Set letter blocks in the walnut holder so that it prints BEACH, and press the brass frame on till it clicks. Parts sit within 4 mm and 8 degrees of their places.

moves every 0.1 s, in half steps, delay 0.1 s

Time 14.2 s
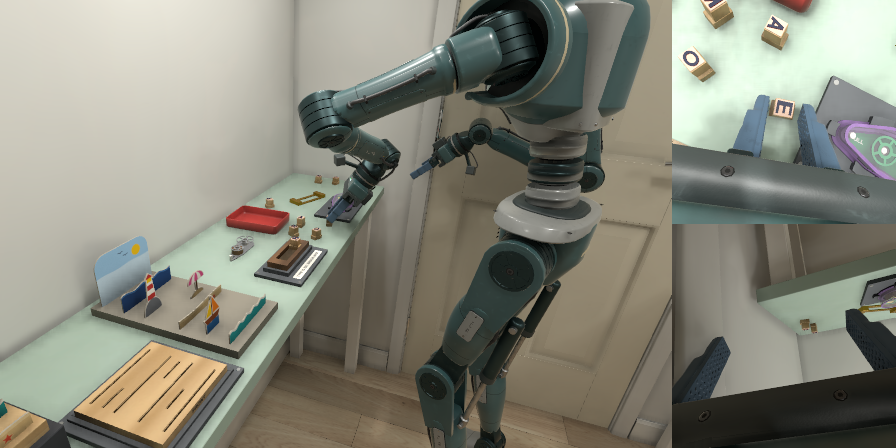C524 R568586553436567537454505412110e672569512 L499602493441581504506500600029e496530431

hold
hold
hold
L500496500
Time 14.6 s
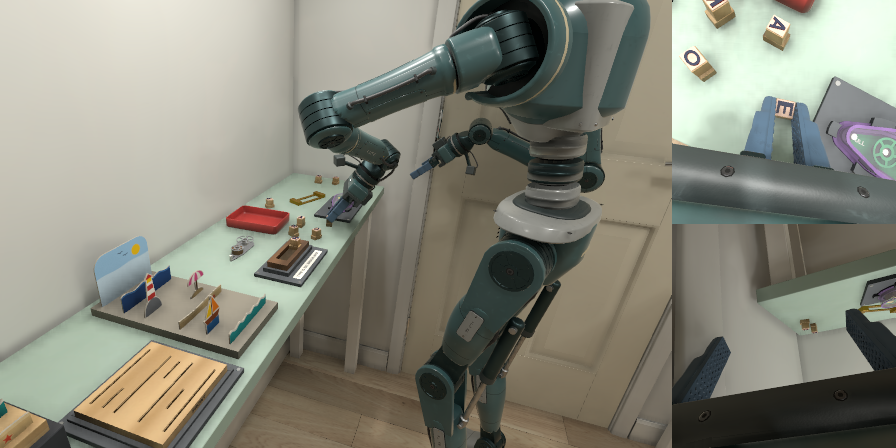C524 R568586553436567537454505412110e672569512 L499603493441581503505500600017e496530431

L500480500
L498460501
L498440501e487470494
L492428496500504500500e484460484
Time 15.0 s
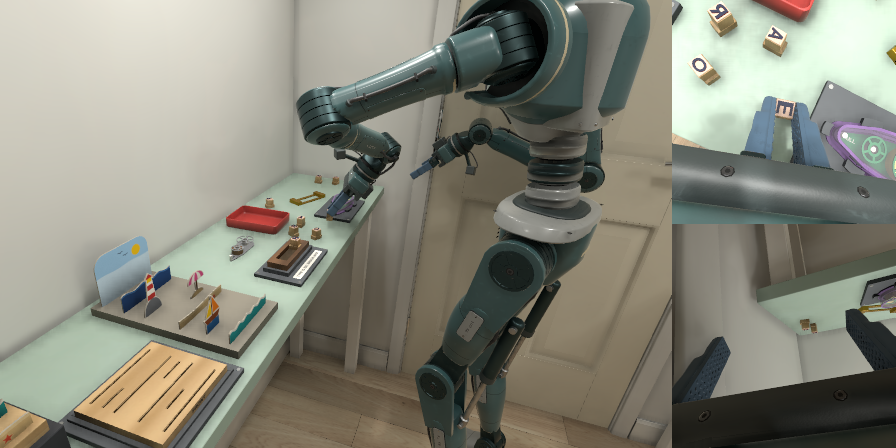C524 R568586553436567537454505412110e672569512 L499597493441581503505500600017e495528431

L473428484500520500500e480446450
L448436467500536500500e482434407
L431450454502550499500
L424462446502560499500
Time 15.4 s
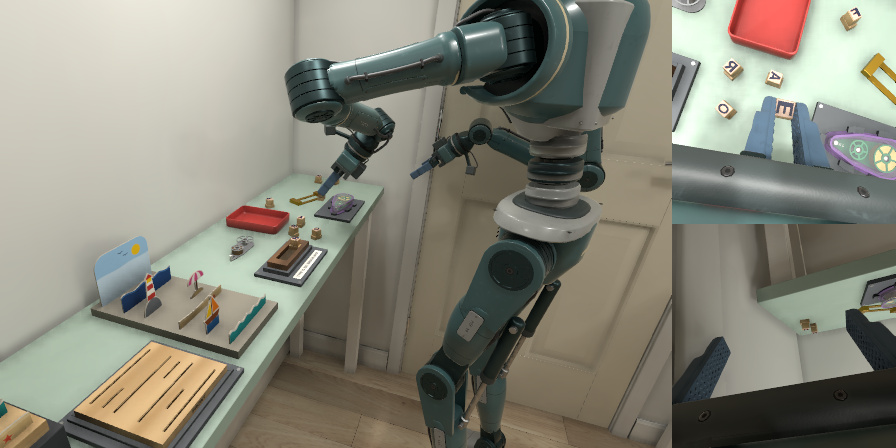C524 R568586553436567537454505412110e672569512 L491582488443581515524500597017e491517419

L427472443500566500500
L433480441500566500500
L449488444502562499500
L463492449502556499500
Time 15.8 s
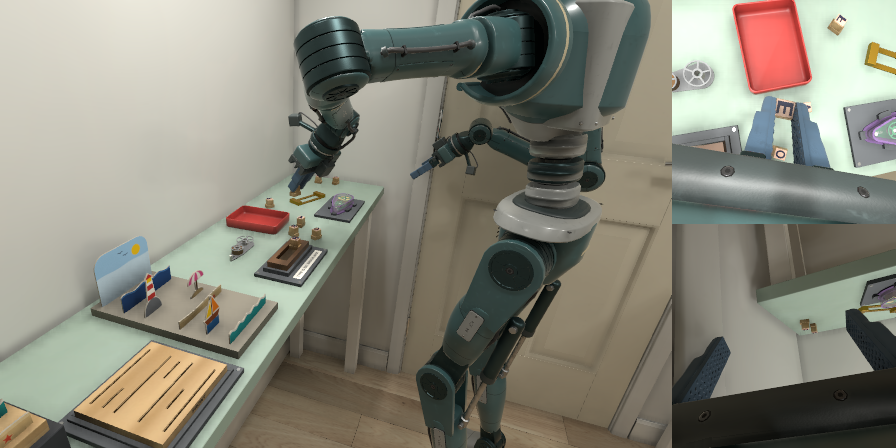C524 R568586552436567537454505412110e672569512 L475576474459581541570500571017e501502382

L475494454501552502500
L486498460501546502500
L491500463501542502500
L496502463500540500500
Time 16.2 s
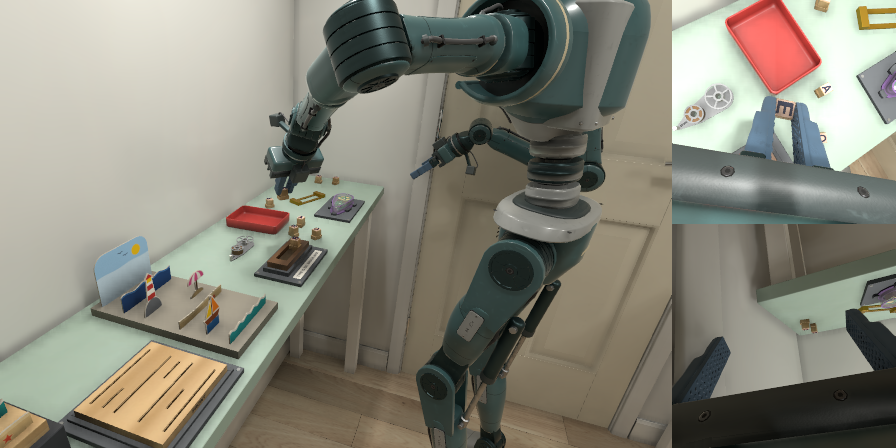C524 R568586553436567537454505412110e672569512 L471576464475581553590500543017e509499372

L503506459500542500500
L508508457500544500500
L515510457501544502500
L521518452500550500500
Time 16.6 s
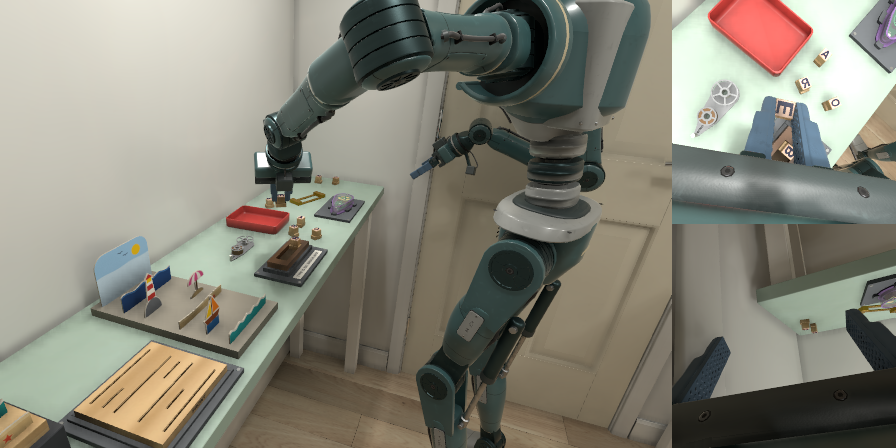C524 R568586553436567537454505412110e672569512 L472577456490581558599500517017e513497368

L528524448500554500500
L532532451501552502500
L530540458501546502500
L520542472500530500500
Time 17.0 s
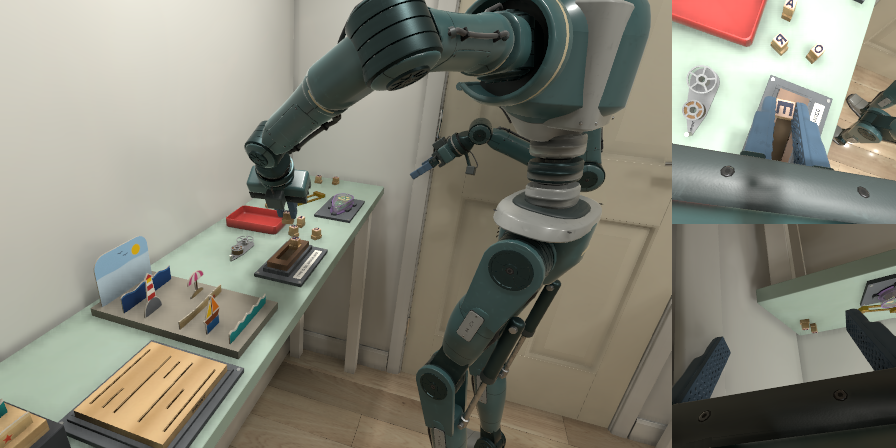C524 R568586552436567537454505412110e672569512 L478583445511581558598501480017e514497367

L508536487500516500500
L502522495
hold
hold
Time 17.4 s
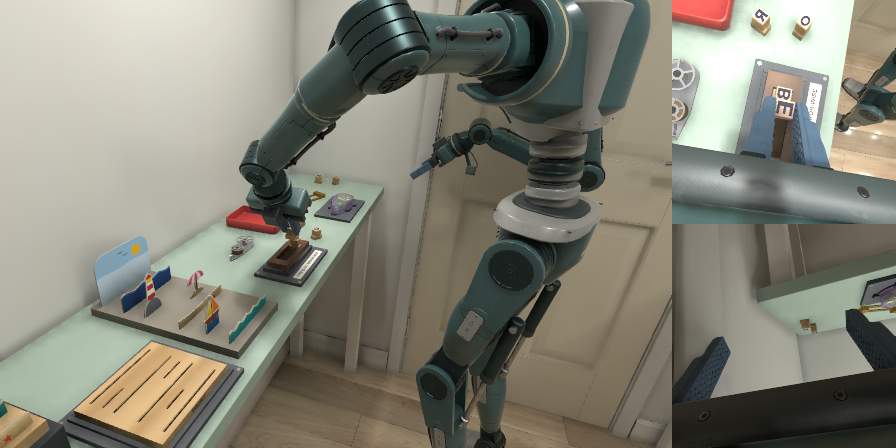C524 R568586553436567537454505412110e672569512 L480589443517581556595501469017e512498369

hold
L500508500
L499516498498502501500
L500522500
L499522504
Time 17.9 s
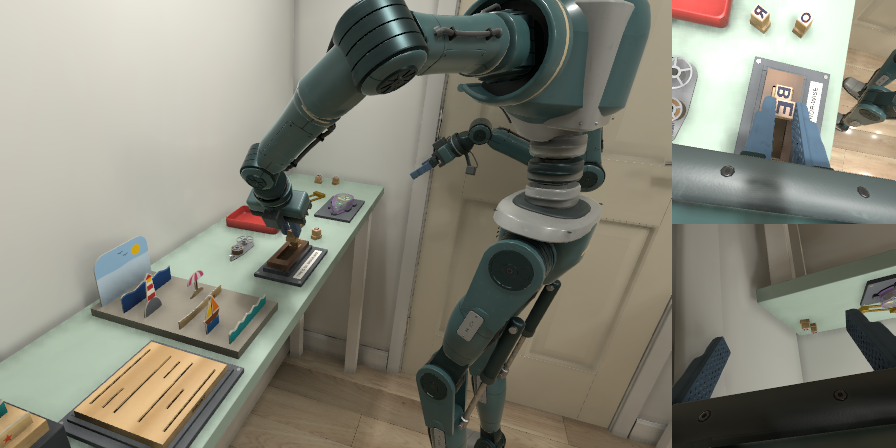C524 R568586553436567537454505412110e672569512 L480591442518581556595501469017e511499370

L501518504
L501514502
L500512500
L501512502
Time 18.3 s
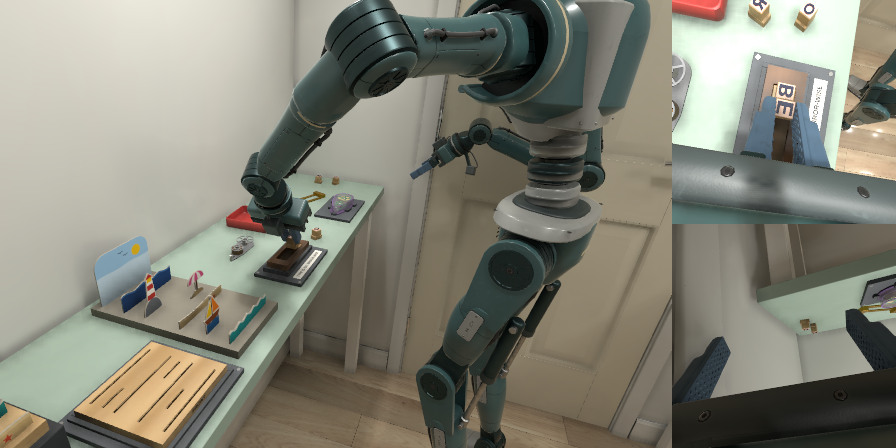C524 R568586553436567537454505412110e672569512 L480595443518581555595501468017e509500372

L501510502
L501508502
L500506500
L500504500
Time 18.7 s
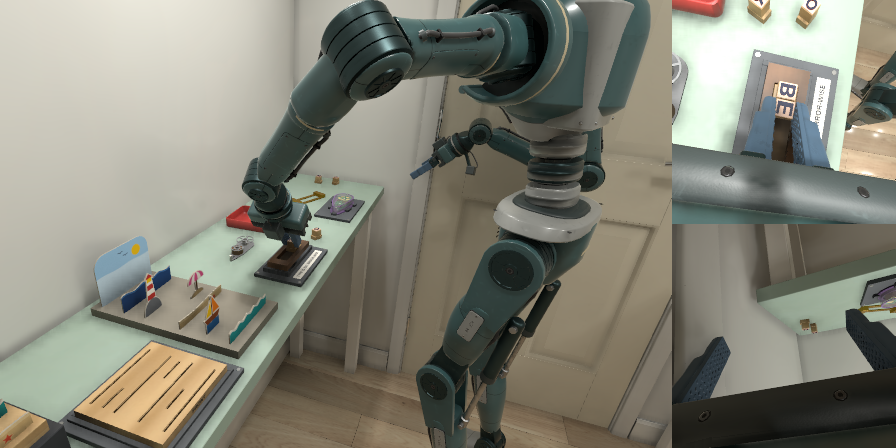C524 R568586553436567537454505412110e672569512 L480597444518581555595501468017e508501373

hold
hold
L500500500500500500515
hold
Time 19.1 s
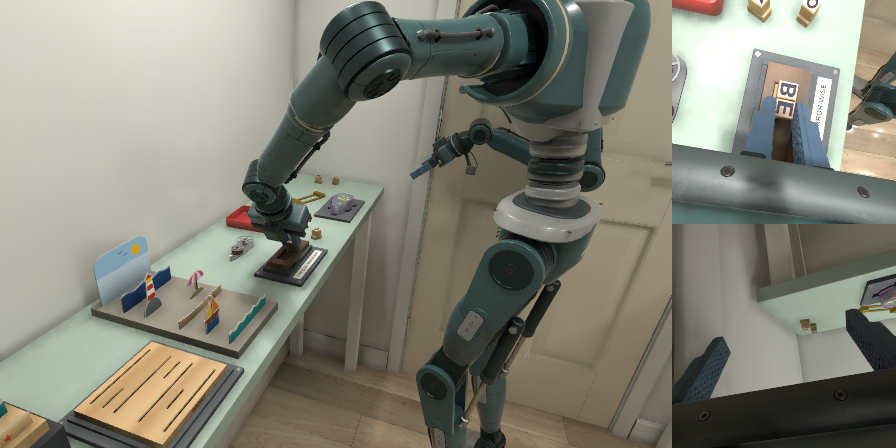C524 R568586553436567537454505412110e672569512 L480598444518581555595501468020e508501374

hold
hold
L500496500
L500476500
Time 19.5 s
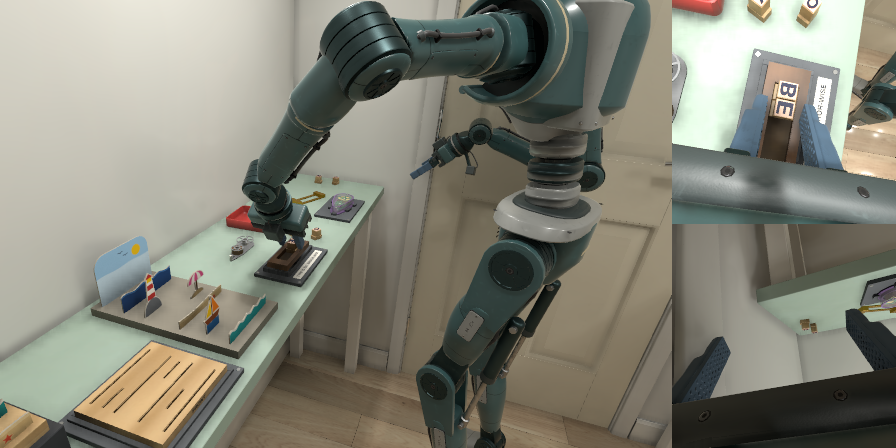C524 R568586553436567537454505412110e672569512 L480598444518581555595501468032e508501374

L501450502500500500505
L502424506502500499500
L503410514504500499505e537490466
Re498506501 L507412525508500497500e531498472
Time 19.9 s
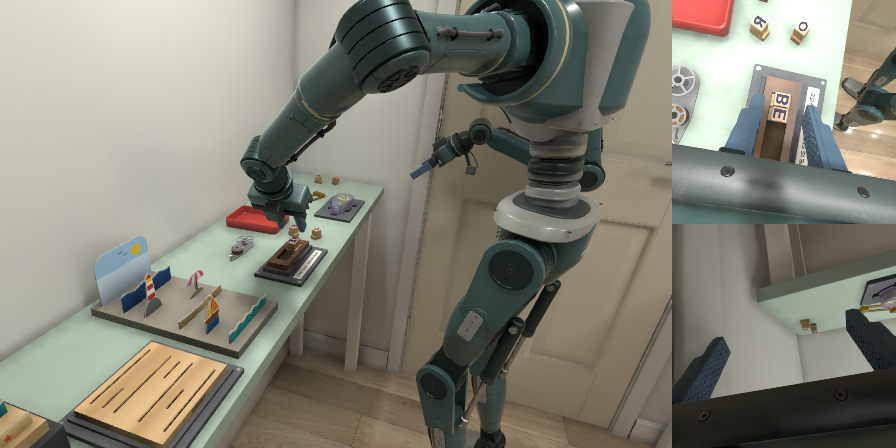C524 R568586553436567537454505412110e672569512 L480585444518581556595501469041e512498369

L511428537509500497505
L513460544511500494500
L513492544511500494505
L509514531508500497500
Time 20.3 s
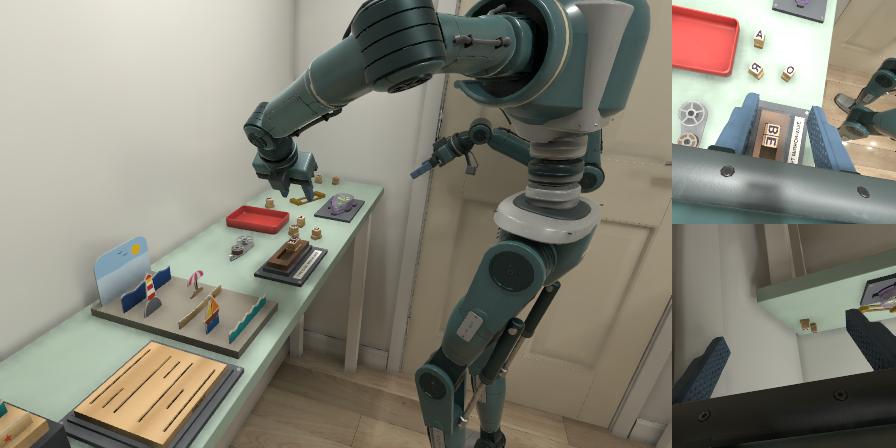C524 R568586553436567537454505412110e672570512 L483573453520576562595500469052e514498367

L505522513506500498500
L502516506
hold
hold
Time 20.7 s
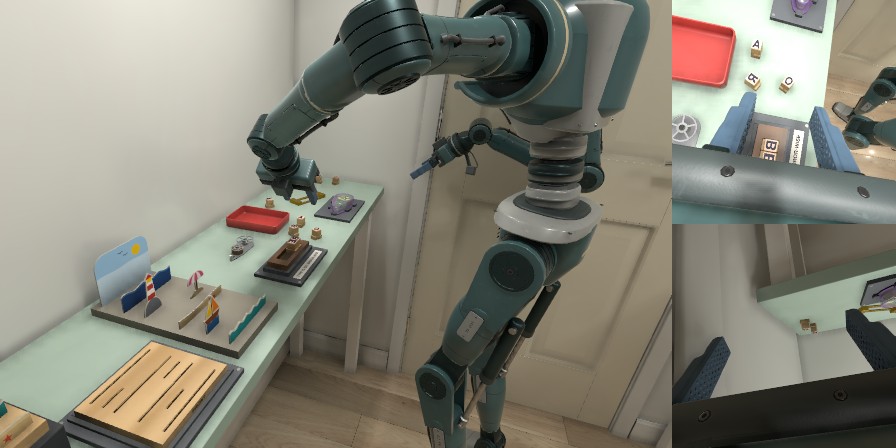C524 R568586553436567537454505412110e672570512 L484576455521574564595500469052e512499368

hold
B500501503
B500505511
B500510522
B500514534
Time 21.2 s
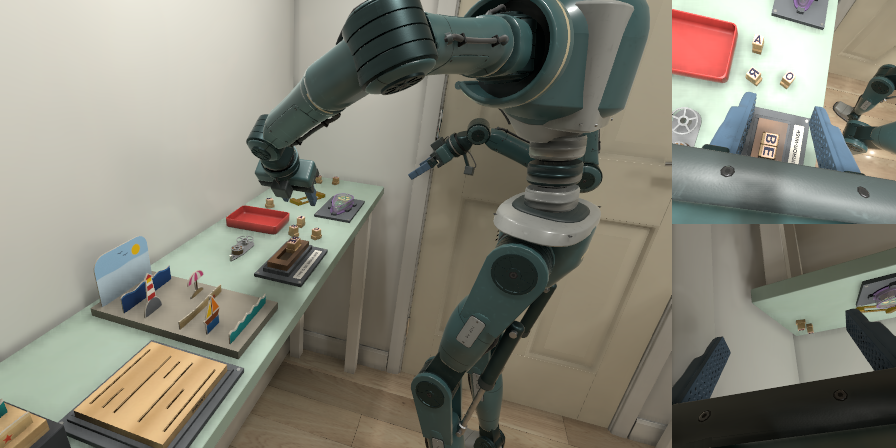C524 R565586551435567536456505411110e671570512 L483576452519574564596500471052e513499366

B500519545
B499523554
B499527563
B499530569
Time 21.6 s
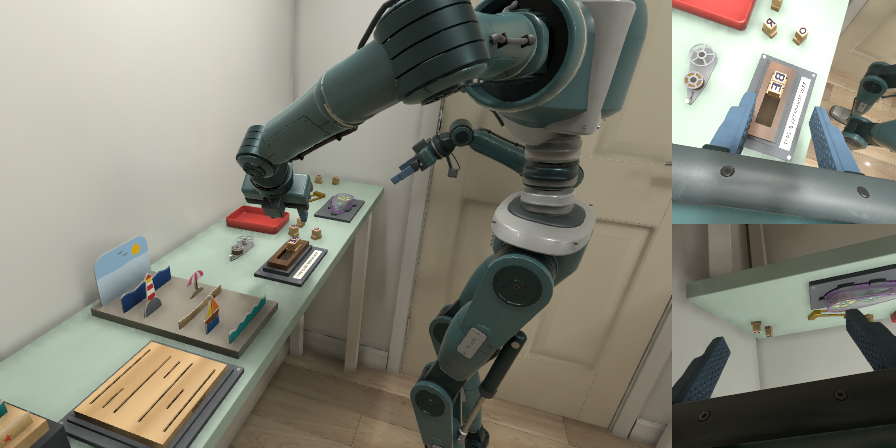C524 R547586536431567526469505405110e658570513 L479576427510574566599500485052e520499348

B499532574
B498532576
B498533578
B498532576
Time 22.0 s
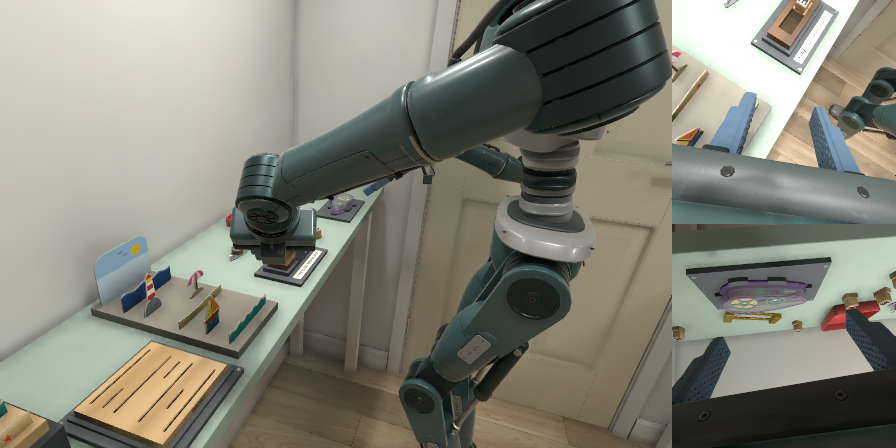C524 R522586508427567510491505401110e636570511 L481576386495574567600500508052e538499320

B498531574
L500500500 B499530570
B499527564
B499524556
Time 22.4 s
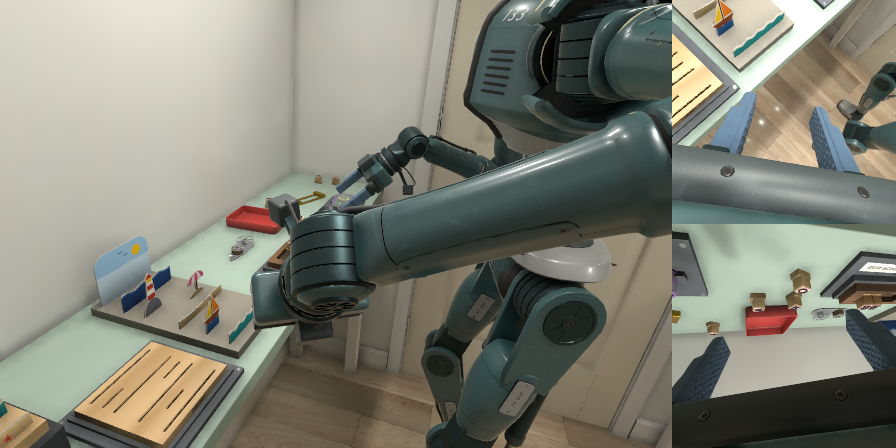C524 R504586476426567494513505401110e615570504 L491576348480574564596500529052e562499296

B499520546
B500515536
B500510525
B500505514
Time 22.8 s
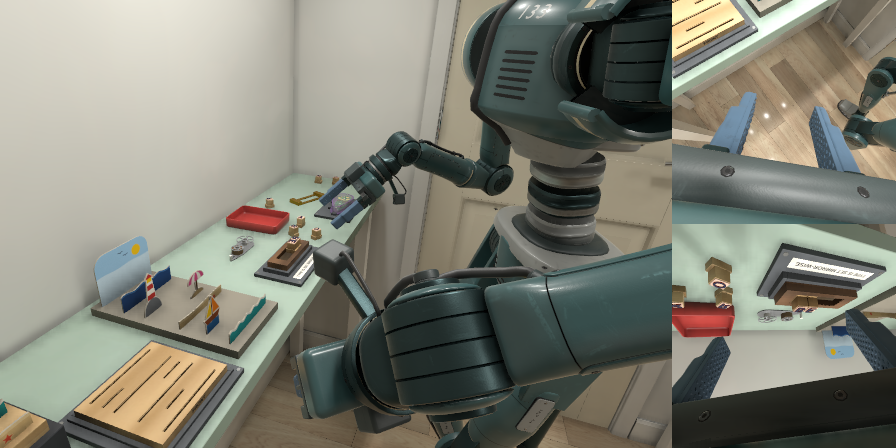C524 R498586455428567484526505404110e603570496 L502576326472574561591500541052e581499283

hold
hold
hold
hold
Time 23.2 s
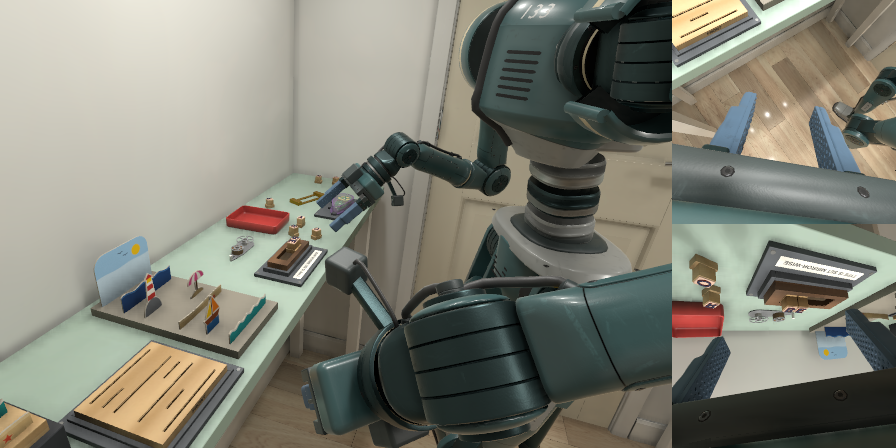C524 R497586453428567483527505404110e601570495 L503576325471574561590500543052e584499281

hold
hold
hold
R496490506502488493494
R492480513504474486489
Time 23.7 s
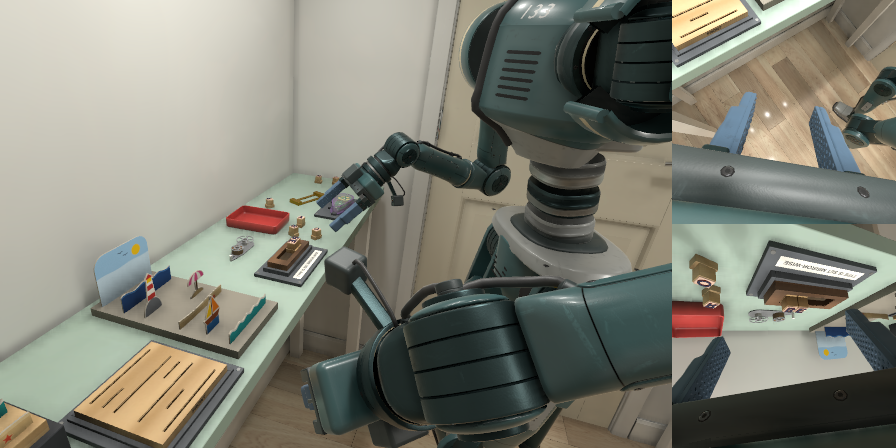C524 R497586453428567483527505404110e601570495 L503576324471574561590500543052e584499281

R488478521508458480500
R488484525513448476492
R487490530517444475500
R485490531519442474494
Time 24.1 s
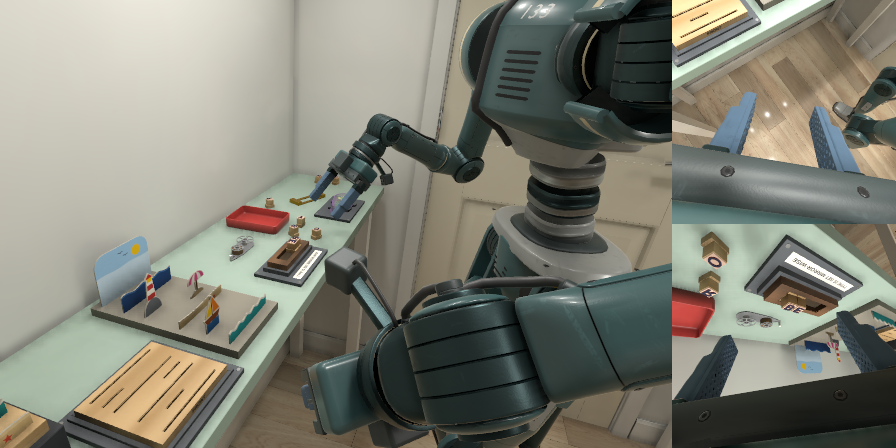C524 R495581458448579468558505419093e580562515 L503576324471574561590500543052e584499281

R485492531522442478500
R487494530524440479494
R486498528526440483500e420466509
R485498529527440486495
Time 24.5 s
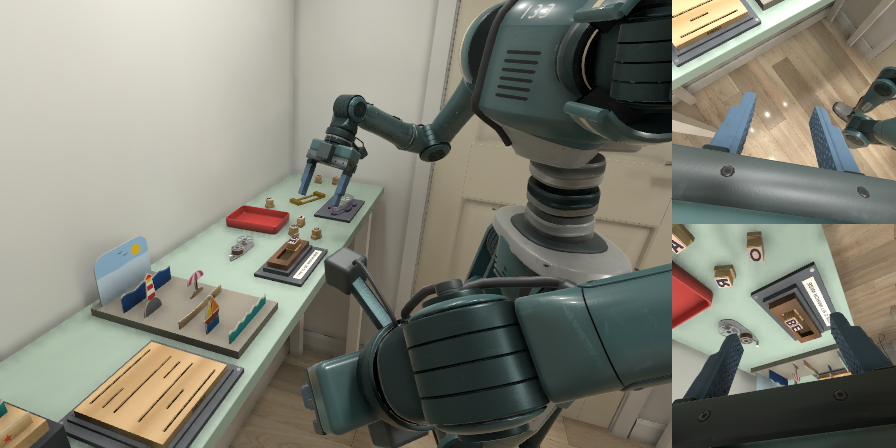C524 R492580464474590466585504447081e565555521 L503576324471574561590500543052e584499281

R485500529530442489500
R485500531532442493494
R485502529531442498500
R485504529532442500500e456464502
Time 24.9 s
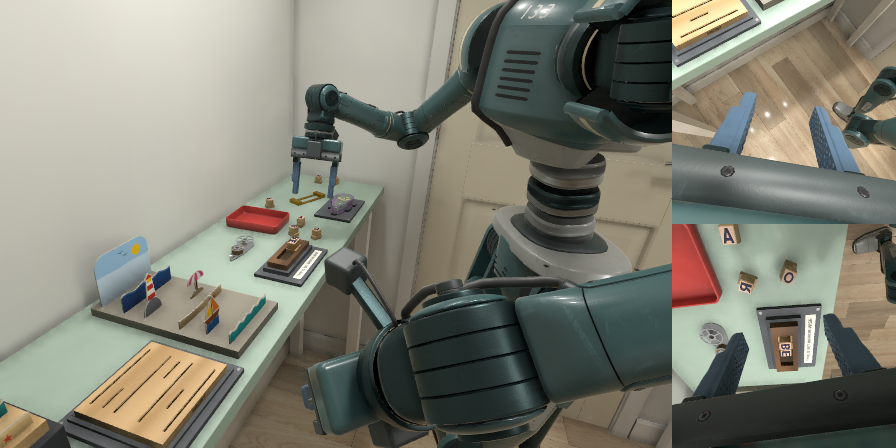C524 R488580471497598483600503496070e548546521 L503576324471574561590500543052e584499281

R485504529531442504500e465460510
R485504531530442507500e477466512
R485508531529442511500
R485510529526442514500
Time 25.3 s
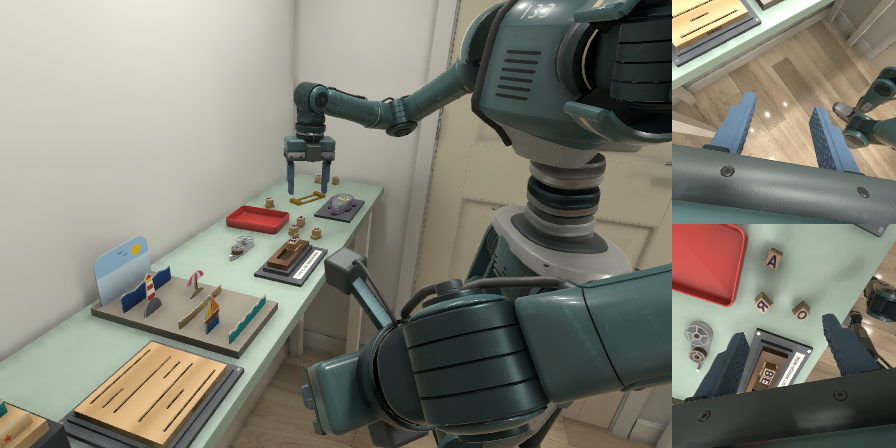C524 R485581477497600502594502534070e543540523 L503576324471574561590500543052e584499281

R485512529525442517500
R485512529524442519500
R486516528522442520500
R488520525518446521500e536492532
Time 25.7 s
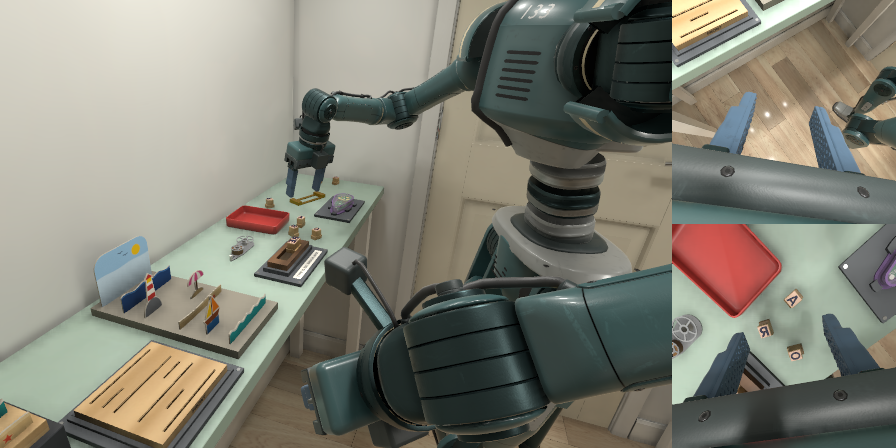C524 R482583484478596518566501575070e546536529 L503576324471574561590500543052e584499281

R489524523514454521500e541496528
R491526518508462518500
R494528513506472513500
R496528508503484508500
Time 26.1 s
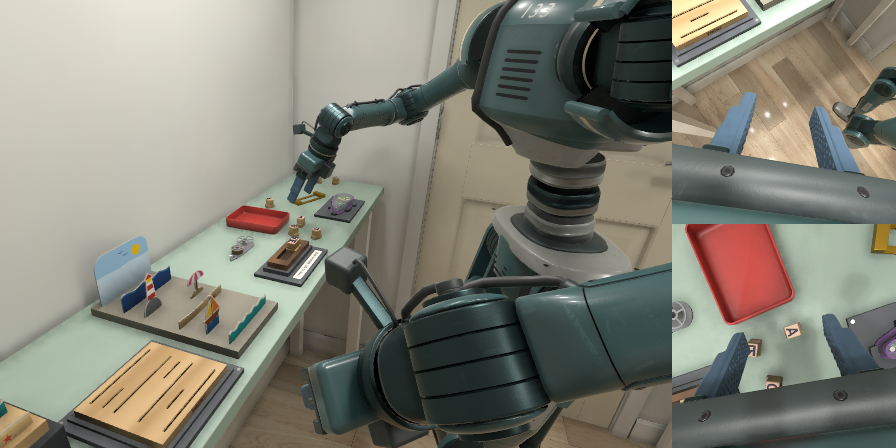C524 R480588488460590518540500591070e552535533 L503576324471574561590500543052e584498281

R497518503501492504500
hold
hold
hold
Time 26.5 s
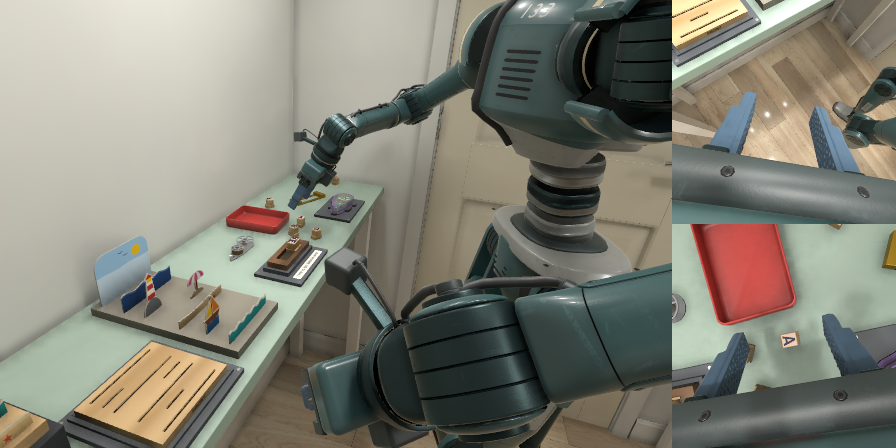C524 R479592489456588516533499595070e555535534 L503576324471574561590500543052e584498281

R502520499498502501491
R503538501498504501483
R503544501
R500542500500500500474
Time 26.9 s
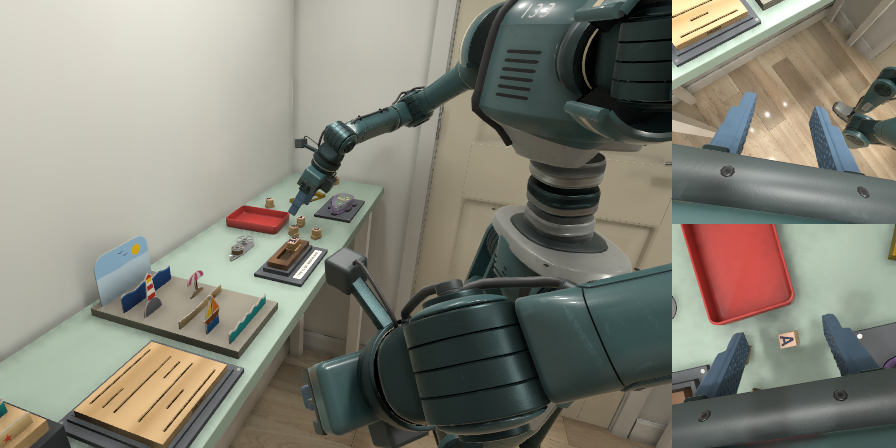C524 R479598489456588516534500594070e555537533 L503576324471574561590500543052e584498281

R502534499
R501522497
R500510500
hold
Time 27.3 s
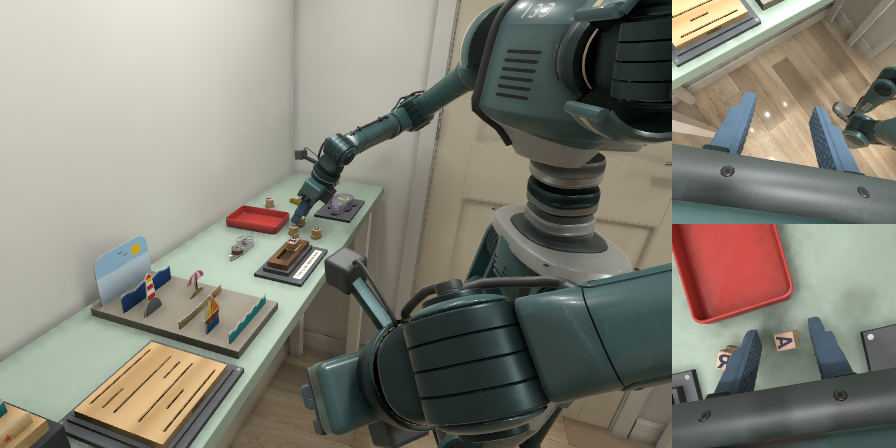C524 R479603489456588516534500594044e556539532 L503576324471574561590500543052e584498281

hold
R500500500
R500500500500500500486
hold
R497502499501500497460
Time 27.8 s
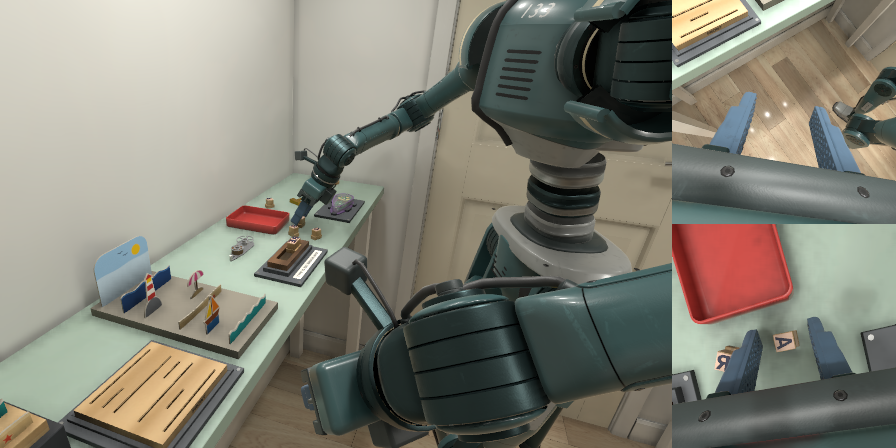C524 R479604489456588516534500594040e556539532 L503576324471574561590500543052e584498281

R497502499501500497465
hold
hold
R501496502
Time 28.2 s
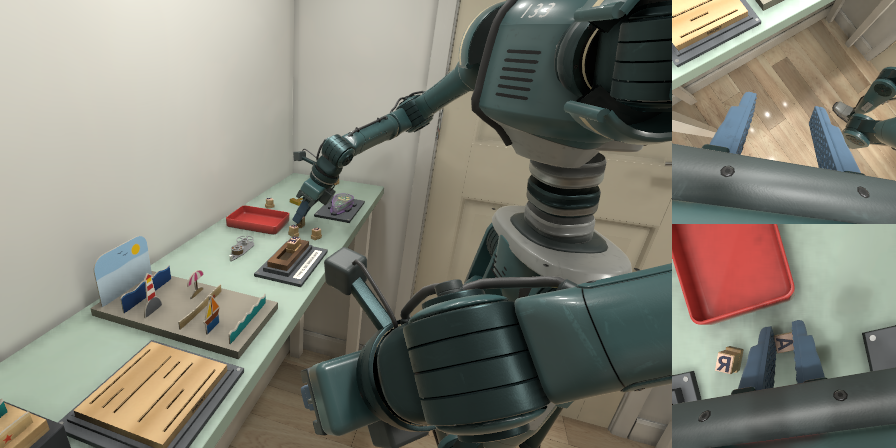C524 R479604489457589516534499594017e555539531 L503576324471574561590500543052e584498281

R500480500500502500500
R499462498500508500500
R499456492500522500500
R499460484500540500500
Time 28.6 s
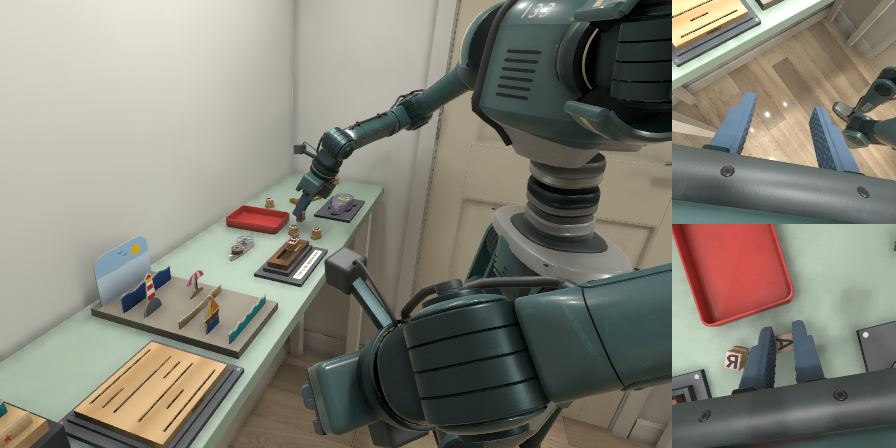C524 R479598489457589518539499592017e555538532 L503576324471574561590500543052e584498281

R498466477500554500500
R498470475502562499500
R500476475502566499500
R500478475503568501500
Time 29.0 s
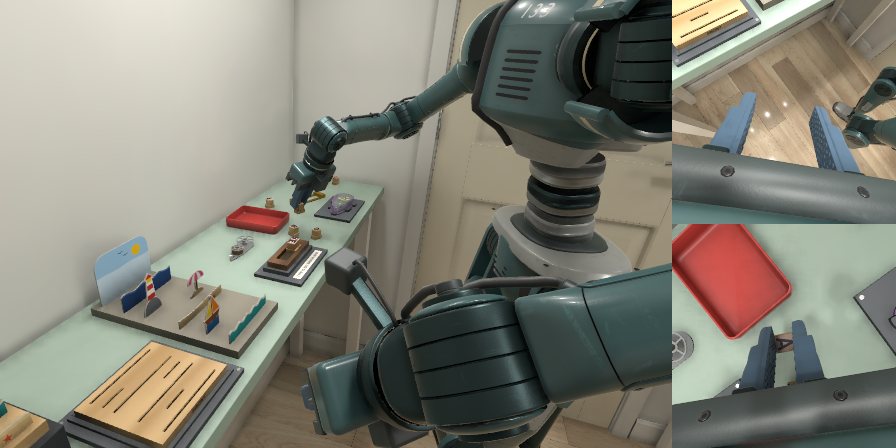C524 R479591483471589536577499564017e544544520 L503576324471574561590500543052e584498281

R500484475503566501500
R498486475500566500500
R499488473500566500500e451488451
R500490475500564500500e435448476
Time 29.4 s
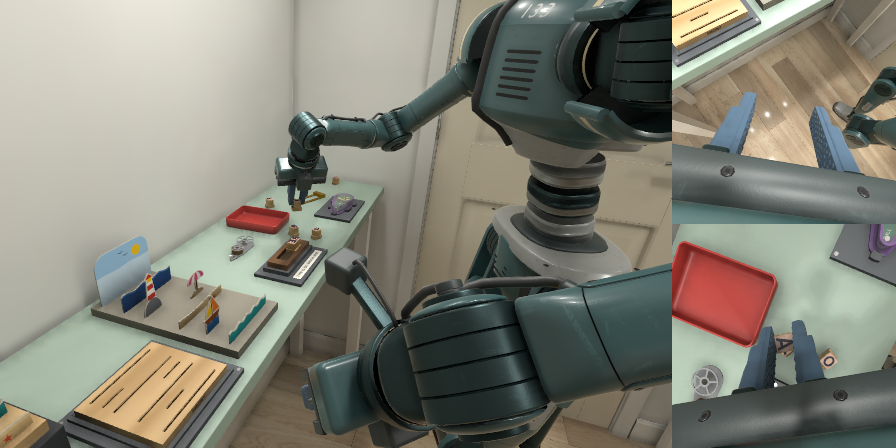C524 R479588478489589545597499525017e538548508 L503576324471574561590500543052e584498281

R498490477500566500500e433432485
R500490477500568500500e445442477
R500492477500566500500e459456472
R500492475501566502500e467466471
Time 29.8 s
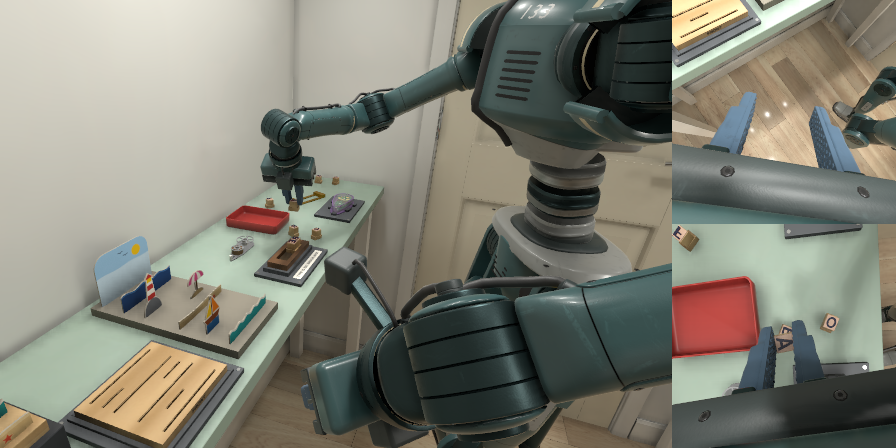C524 R479586473512588545597499476017e525536503 L503576324471574561590500543052e584499281

R500494475501566502500e476476473
R500494475500568500500e482482472
R500496475500566500500e484482478
R500496475501566502500e485476486
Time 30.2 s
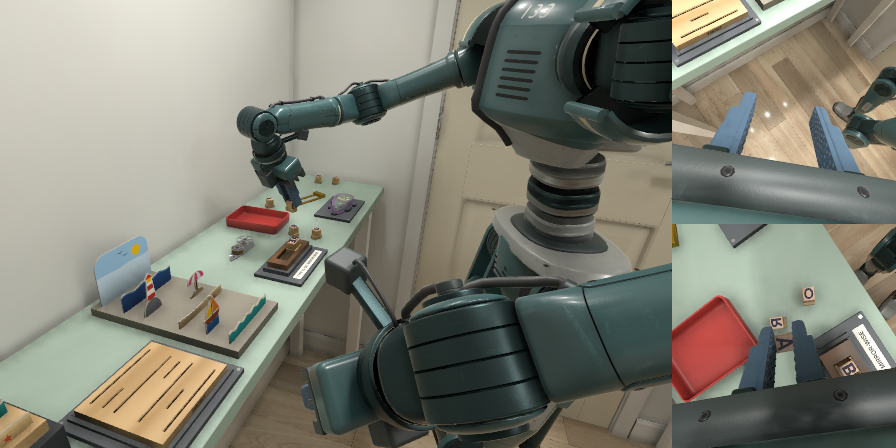C524 R479584467533588534573499432017e519530497 L503576324471574561590500543052e584499281

R500496475501566502500e485474495
R498496475500566500500e489474498
R500498475500566500500e497488503
R500498475501566502500
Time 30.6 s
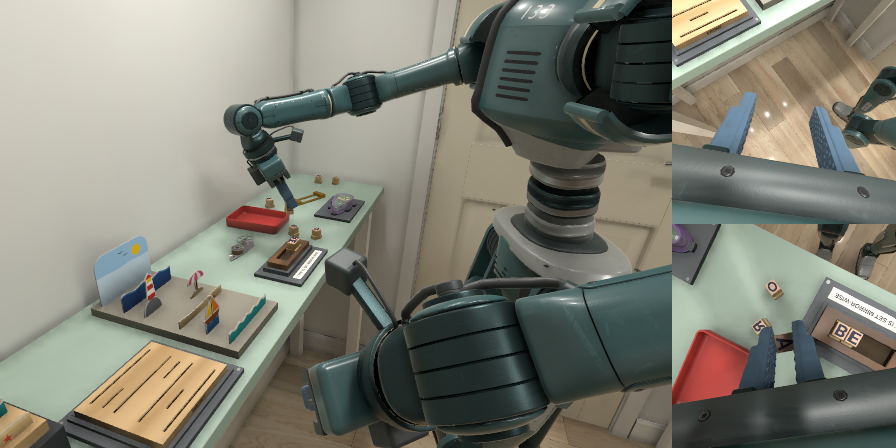C524 R478584461546588512526500403017e515525495 L503576324471574561590500543052e584499281

R500500475500568500500
R500500475500566500500
R500500475500566500500
R500500475500566500500
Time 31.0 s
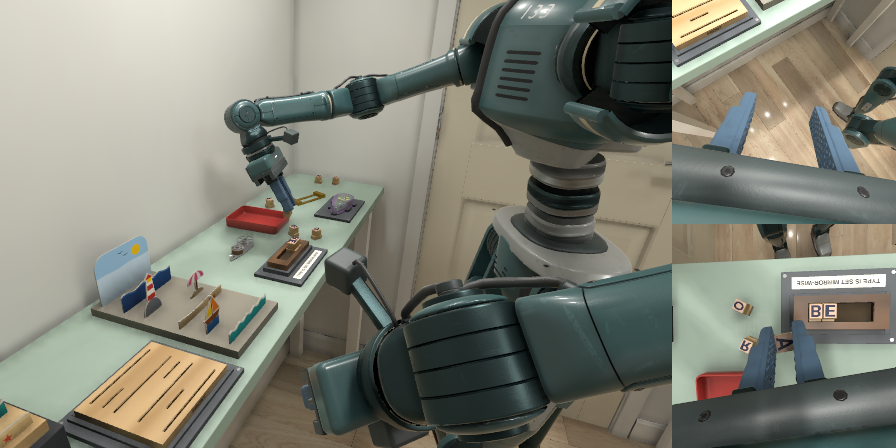C524 R478583455546588489476500403017e518528498 L503576324471574561590500543052e584499281

R502500474500566500500
R502502474501566502500e524516538
R500502475500566500500e526514539
R500502475500566500500
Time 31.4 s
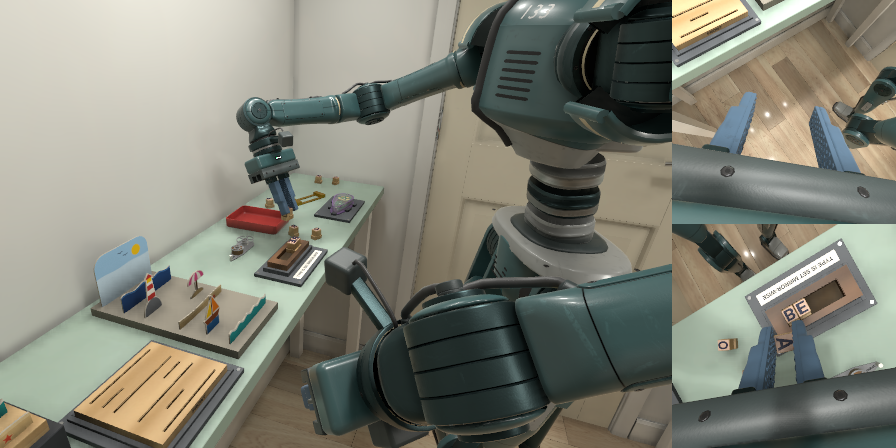C524 R478584450534588468432500427017e523532506 L503576324471574561590500543052e584499281

R499504473500566500500
R500504475500566500500
R500504475500566500500
R502506474500568500500
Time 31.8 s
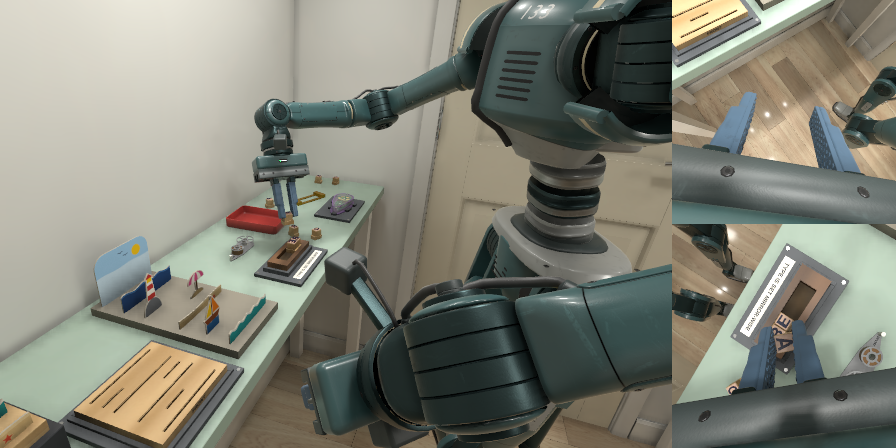C524 R478584445518588457408500462017e528535511 L503576324471574561590500543052e584499281

R500508475500566500500
R500510475500562500500
R499510479500554500500
R499510484500546500500
